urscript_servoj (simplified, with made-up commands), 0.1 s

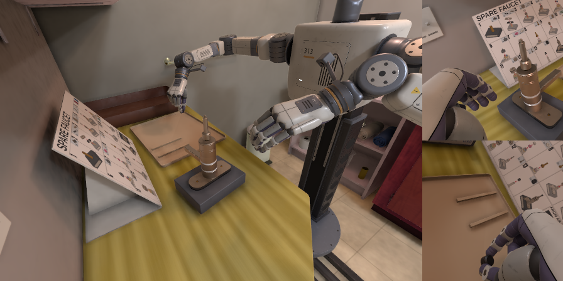R joints 77 87 -82 106 104 -51 -27, 486 -401 957, 1 0 -100, 77 64 1, 3, tips 15 35 124, 16 60 125, 6 45 62, -10 42 56, -22 42 51. L joints 51 60 -41 136 56 -64 61, 476 129 1062, 16 -43 -89, -94 21 -27, 60, tips 15 -9 124, 21 -84 126, 4 -84 126, -12 -85 121, -28 -87 109. Torso joints 684. Base. Camera 781 407 1314, -40 -74 -54, -86 51 -6
right: servoj([1.3384, 1.5225, -1.4305, 1.8530, 1.8080, -0.8830, -0.4692])
right: rq_move(248)
right: set_thumb([0.015, 0.035, 0.124])
right: set_index([0.016, 0.060, 0.125])
right: set_middle([0.006, 0.045, 0.062])
right: set_ring([-0.010, 0.042, 0.056])
right: set_little([-0.022, 0.042, 0.051])
left: servoj([0.8888, 1.0533, -0.7237, 2.3798, 0.9750, -1.1161, 1.0622])
left: rq_move(95)
left: set_thumb([0.015, -0.009, 0.124])
left: set_index([0.021, -0.084, 0.126])
left: set_middle([0.004, -0.084, 0.126])
left: set_ring([-0.012, -0.085, 0.121])
left: set_little([-0.028, -0.087, 0.109])
set_torso([0.684])
set_base([0.000, 0.000, 0.0000])

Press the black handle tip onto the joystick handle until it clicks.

right: servoj([1.5281, 1.4247, -1.5409, 1.9079, 1.7641, -0.9332, -0.3464])
right: rq_move(255)
right: set_thumb([0.016, 0.046, 0.120])
right: set_index([0.017, 0.049, 0.122])
right: set_ring([-0.010, 0.042, 0.057])
right: set_little([-0.021, 0.042, 0.051])
left: servoj([0.8872, 1.0526, -0.7196, 2.3793, 0.9773, -1.1175, 1.0604])
left: set_thumb([0.015, -0.010, 0.124])
left: set_index([0.021, -0.085, 0.126])
left: set_middle([0.004, -0.085, 0.126])
left: set_little([-0.028, -0.086, 0.110])
